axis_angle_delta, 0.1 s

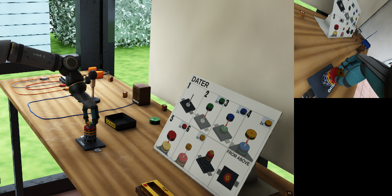R 444 -271 885, 0 0 -100, 0 -100 0, 19, tips 13 24 104, 20 56 105, 5 54 105. Base. Camera -382 -1380 1459, 67 67 -33, 71 -70 4

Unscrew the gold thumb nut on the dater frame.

position: 0.0 0.1 0.0; rotation: 0.00 0.00 1.00 31.8; gripper: 0.4; thumb: 0.0 1.1 -0.3; index: -0.1 -0.7 -0.2; middle: 0.0 -0.5 -0.2
